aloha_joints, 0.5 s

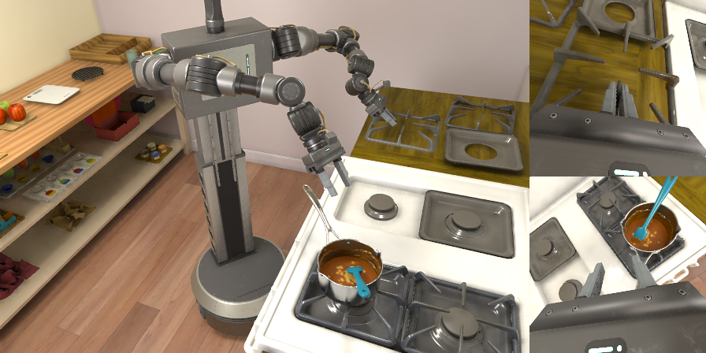R joints 106 -12 -115 54 -51 -2 -36, 736 88 1263, 61 20 -77, 31 -95 0, 50. L joints 119 117 -135 136 -44 -62 -56, 326 603 1117, 57 50 -66, 66 -75 0, 7. Torso joints 941. Base. Camera 1502 -439 1988, -74 30 -60, 41 91 -5
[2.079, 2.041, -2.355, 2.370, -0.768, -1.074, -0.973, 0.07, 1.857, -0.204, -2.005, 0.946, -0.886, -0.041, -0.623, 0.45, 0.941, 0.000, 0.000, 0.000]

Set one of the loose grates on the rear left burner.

[1.769, 1.368, -2.152, 2.229, -1.192, -1.078, -0.055, 0.00, 1.862, -0.194, -2.000, 0.971, -0.888, -0.053, -0.613, 0.45, 0.941, 0.000, 0.000, 0.000]
